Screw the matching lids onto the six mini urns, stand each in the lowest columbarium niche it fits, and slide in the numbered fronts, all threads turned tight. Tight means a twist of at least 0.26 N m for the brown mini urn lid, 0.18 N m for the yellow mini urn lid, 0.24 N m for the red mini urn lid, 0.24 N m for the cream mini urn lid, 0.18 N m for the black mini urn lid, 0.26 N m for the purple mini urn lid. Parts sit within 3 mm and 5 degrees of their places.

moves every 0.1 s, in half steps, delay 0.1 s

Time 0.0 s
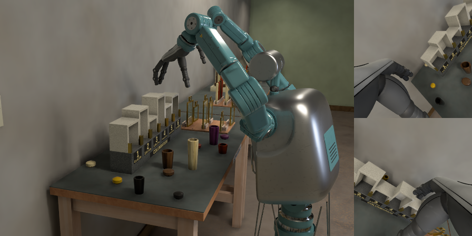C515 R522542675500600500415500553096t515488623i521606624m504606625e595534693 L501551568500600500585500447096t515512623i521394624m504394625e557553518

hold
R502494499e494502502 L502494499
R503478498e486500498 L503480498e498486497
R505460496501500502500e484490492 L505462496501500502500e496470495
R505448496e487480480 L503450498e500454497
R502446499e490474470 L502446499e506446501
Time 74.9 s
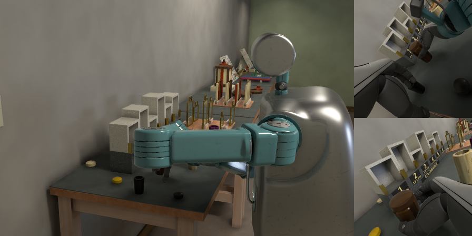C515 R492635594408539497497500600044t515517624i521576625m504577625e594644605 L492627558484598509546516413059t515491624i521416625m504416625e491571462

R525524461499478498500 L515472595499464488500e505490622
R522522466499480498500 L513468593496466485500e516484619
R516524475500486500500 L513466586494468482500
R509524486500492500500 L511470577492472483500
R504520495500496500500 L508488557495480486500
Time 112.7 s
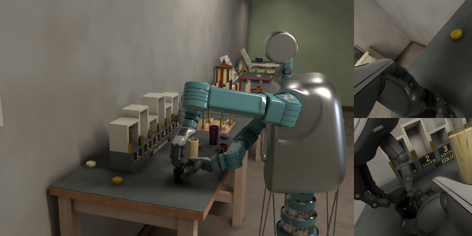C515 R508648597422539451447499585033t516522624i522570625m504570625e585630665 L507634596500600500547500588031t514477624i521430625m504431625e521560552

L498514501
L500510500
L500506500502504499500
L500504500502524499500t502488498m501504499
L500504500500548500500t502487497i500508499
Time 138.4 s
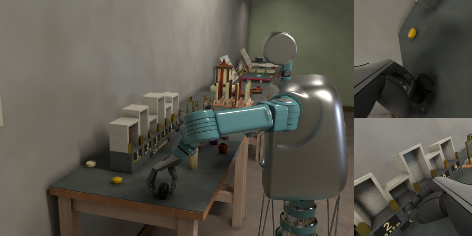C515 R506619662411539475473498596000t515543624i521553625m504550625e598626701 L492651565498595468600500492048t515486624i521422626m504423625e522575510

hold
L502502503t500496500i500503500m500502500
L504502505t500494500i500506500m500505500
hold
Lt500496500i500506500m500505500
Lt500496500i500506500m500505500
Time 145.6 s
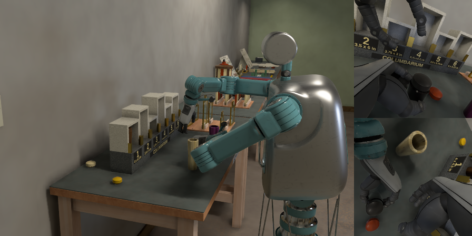C515 R520617670514566573450569447049t515515625i521579626m504578625e568572702 L534644678513549586599502485031t514477624i521432625m504431625e534619563

R510500503506470478500 L498514501e510514497
R508502504505470476500e494486492 Le503504498
R508500504505470476500e496472491 L499502498
R510500503502470476500e498476494
R510500503502468476500e494490492
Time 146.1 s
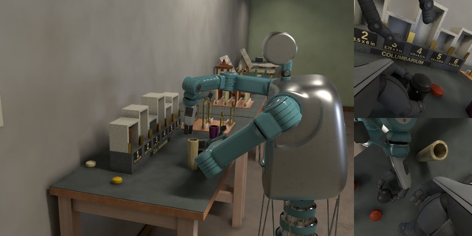C515 R522617671505561579482579441049t515515625i521579626m504578625e567567700 L534647678513548587599501485031t514477624i521432625m504430625e536621562

R508500504501468474500e498482494
R508498504501470474500e496482491 Lt502481495m500507498
R511496504499472476500e497488492
R511500504499470476500e498488494
R509500506497470477500e497482492
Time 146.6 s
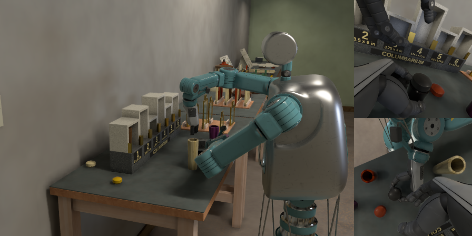C515 R524617672496560580517579441049t515515625i521579626m504578625e566564698 L534647678513548587599501485031t514477624i521432625m504431625e536621562

R509500506496470475500e498484494
R509498506496470475500e500478493
R509498506495470476500e501480494
R509498506495470476500e501484494
R509498506492470476500e499488496 Lt503481495
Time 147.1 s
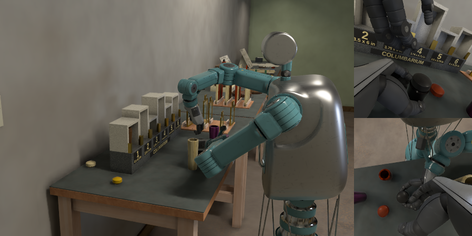C515 R526617673488565575549570448049t515515625i521579626m504578625e565559697 L534647678513548587599501485031t514477624i521432625m504431625e536621562

R509496506492470476500e500490497
R508498507490470477500e499488496
R508498507489470479500e502482496
R509498506486472478500e503490500
R508496507483472478500e506484501
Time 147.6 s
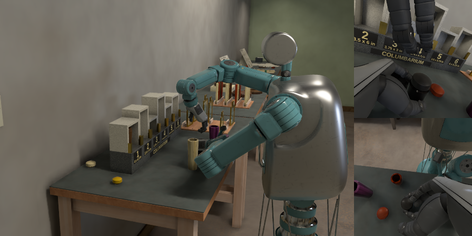C515 R528617674483574565575552460049t515515625i521579626m504578625e566556696 L534647678513548587599501485031t516477624i521432626m504431625e536621562

R509498508483474478500e504490502
R509496508481474479500e505490504
R509498508480472480500e504488502
R507496510478472481500e508490507
R509496508478474481500e506504511
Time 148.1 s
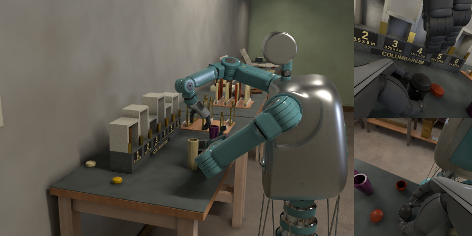C515 R530616676485587547592530474049t515515625i521579626m504578625e568552697 L534647678513548587599501485031t516477624i521432626m504431625e536621562

R509498508477474483500e506496508
R506498508475474484500e508492507
R506496508473476485500
R507498510473476485500
R509500511473476488500
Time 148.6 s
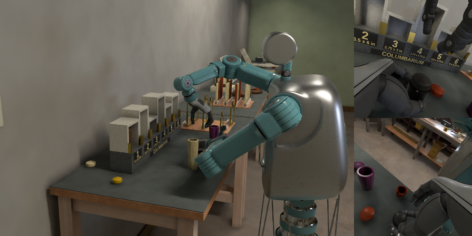C515 R533616677491597523599511492049t515515625i521579626m504578625e569553700 L534647678513548587599501485031t516477624i521432626m504431625e536621562

R507502510473476488500
R506508508476478488500
R505518506481482489500
R502536503488488494500
R501548502495494496500e494522499
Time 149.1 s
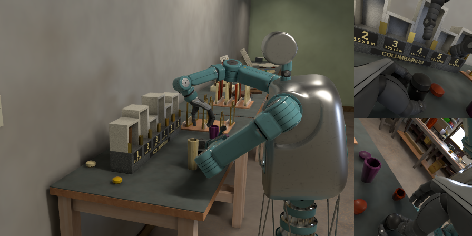C515 R535619678499600501599501510049t515515625i521579626m504578625e570559704 L534647678513548587599501485031t516477624i521432626m504431625e536621562

R500536500
hold
hold
hold
R500514500
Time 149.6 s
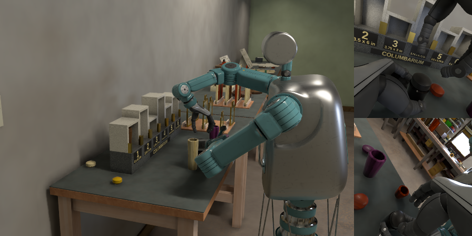C515 R535625678500600500599500512049t515515625i521579626m504578625e570560703 L534647678513548587599501485031t516477624i521432626m504431625e536621562

R500526500
R500522500
hold
hold
hold
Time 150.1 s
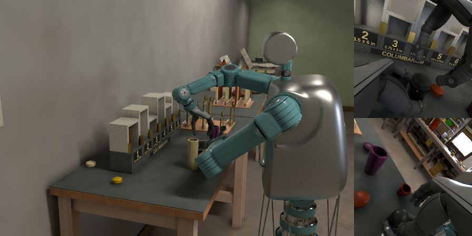C515 R535628678500600500599500512049t515515625i521579626m504578625e569562703 L534647678513548587599501485031t516477624i521432626m504431625e536621562

L500504500
L500506500498500501500
hold
hold
Lt501486497i499509498m500505499
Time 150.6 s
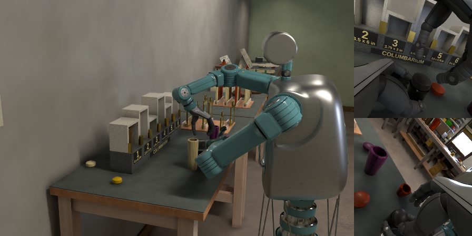C515 R535628678500600500599500512049t515515625i521579626m504578625e569562703 L534647678513549586599502485031t516478624i521432626m504431625e536621563

Lt500495499i500503499m500502499
Lt500501500i500499500m500499500
L500502500t500501500i500499500
Lt500501500i500498500m500498500
R500502500 Lt500502500i500498500m500497500
R500510500 L500500500504500499500t500505500i500493500m500494500
R500520500 L500500497507500500500t500506500i500492500m500494500
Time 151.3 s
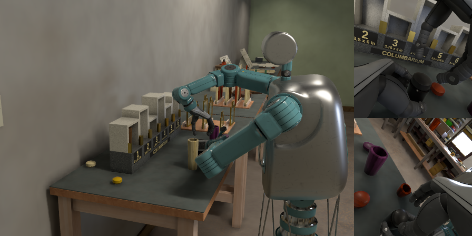C515 R535629678500600500599500512049t515515625i521579626m504578625e569563703 L534648678513548587599502484039t516481624i521428626m504426625e536621562

R499530498 L498502494512500496500t500504500
R499534498 L500502493516500495500t500501500
R499532498 L501502494515498496500m500499500e524530482
R499526498 L500502497509498498500
R500516500 L499500498504500499500e514516492
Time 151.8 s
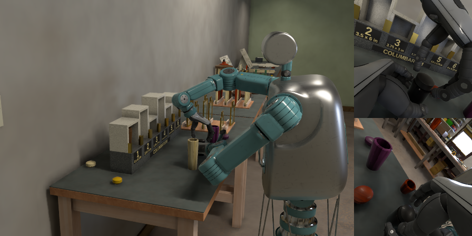C515 R534637678500600500599500512049t515515625i521579626m504578625e568568702 L534648677513538592599501485048t515485624i521421626m504422625e540627559

Le506508495
R500500500e499494498
Re498494497
hold
hold
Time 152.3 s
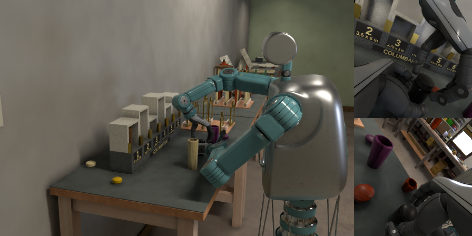C515 R534638678500600500599500512049t515515625i521579626m504578625e568567702 L534647677514537592599501485048t515485624i521421626m504422625e541628558

Lt500495500i500506500m500505500
hold
Lt500495500i500506500m500505500
Lt500496500i500506500m500505500
Lt500496500i500506500m500505500
Lt500501500i500501500m500505500
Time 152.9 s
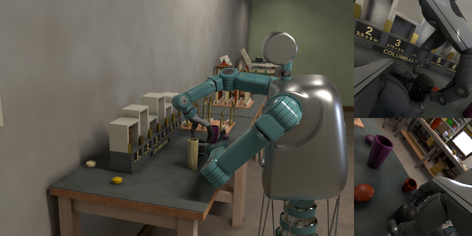C515 R534638678500600500599500512049t515515625i521579626m504578625e568567702 L534647677514537592599501485036t516480625i522429626m504429625e541628558

Lm500505500
Lt500490498i499508498m500502499
Lt501478495i499515496m500504498
Lt502470491i499519494m501506497
Lt502472492
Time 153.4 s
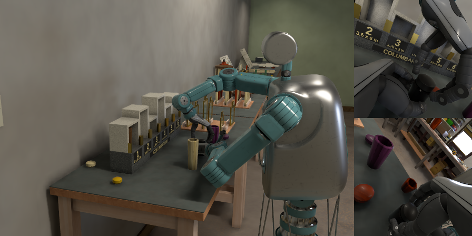C515 R534638678500600500599500512049t515515625i521579626m504578625e568567702 L534647677514537592599501485032t515479624i521431625m504432625e541628558

Lm501508498
hold
hold
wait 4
R500500497500502500500t500506500i500494500m500495500 Lt503472491i499520494m500508497
R502500496
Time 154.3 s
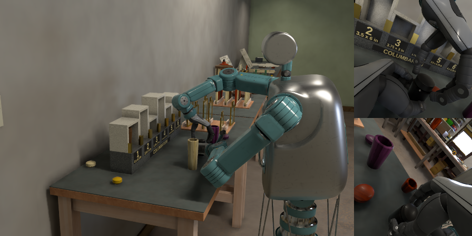C515 R534638678500600500599500511048t515515625i521579626m504578625e568567702 L534647677514537592599501485032t515478624i521431625m505432625e541628558

R502500496500502500500i500494500m500495500
R502500499500502500500t500505500i500494500m500495500
R500500500500502500500t500504500i500494500m500495500
R500500500500502500500t500499500i500494500m500495500
R500500500500506500500i500499499m500495500
